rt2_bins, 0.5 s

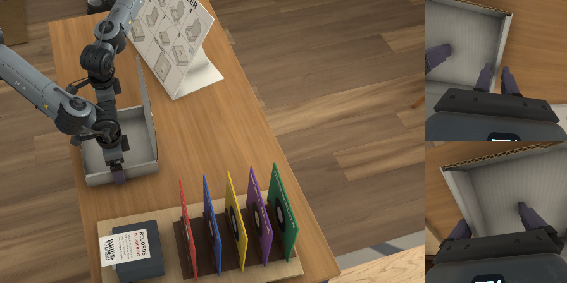R 346 -188 15, 0 0 -100, -90 43 0, 94. L 196 -104 57, 0 0 -100, -90 43 0, 26. Base. Camera 1112 -497 1181, -45 39 -80, 65 76 1

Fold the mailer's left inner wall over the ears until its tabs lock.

0 128 128 155 129 129 128 0 141 122 127 128 128 128 184 128 128 128
